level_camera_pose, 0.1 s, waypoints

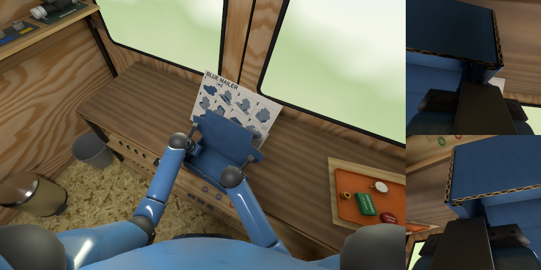R 158 786 313, 28 88 39, -81 0 59, 13. L -28 786 449, 28 88 38, -81 0 59, 13. Base. Head 0 56. Camera 860, 0 83 56, 100 0 0
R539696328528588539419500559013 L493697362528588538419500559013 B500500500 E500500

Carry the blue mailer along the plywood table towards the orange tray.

R539696328528588539419500558004 L493697362528588539419501558007 B499492505 E502500
